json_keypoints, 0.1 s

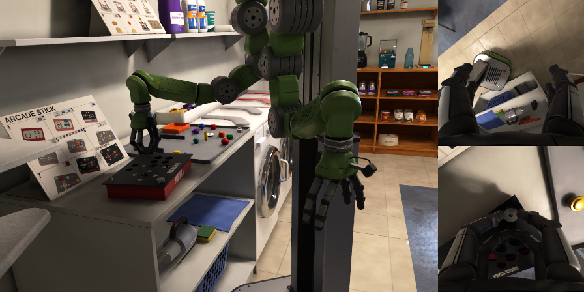R 486 -207 74, 0 0 -100, -84 -54 0, 18, tips 18 -17 146, 18 17 146, -18 6 142, -18 -5 142. L 86 439 75, 0 0 -100, 92 39 0, 126, tips 18 74 147, 18 -74 147, -18 -74 147, -18 74 147. Base. Camera 498 1123 477, -20 -93 -29, -97 23 -5
{"right": {"points": [486.2, -206.4, 193.7, 502.0, -196.4, 73.6, 469.9, -216.8, 73.7], "thumb": [18.1, -16.9, 145.9], "index": [18.4, 17.1, 146.0], "middle": [-18.4, 5.6, 142.1], "ring": [-18.4, -5.1, 142.5]}, "left": {"points": [85.7, 439.2, 195.2, 153.0, 467.3, 75.2, 18.2, 411.0, 75.3], "thumb": [18.4, 74.0, 146.6], "index": [18.4, -74.0, 146.6], "middle": [-18.4, -74.1, 146.5], "ring": [-18.4, 74.1, 146.5]}, "base": [0.0, 0.0, 0.000]}

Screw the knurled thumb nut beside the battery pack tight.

{"right": {"points": [494.8, -203.7, 194.1, 506.2, -203.0, 74.0, 482.8, -204.6, 74.1], "thumb": [18.3, 2.3, 137.8], "index": [18.4, -10.2, 133.6], "middle": [-18.4, -8.5, 134.7], "ring": [-18.4, 10.4, 134.8]}, "left": {"points": [85.8, 439.0, 195.2, 153.1, 467.2, 75.1, 18.2, 410.8, 75.3]}, "base": [-0.2, 0.0, 0.000]}
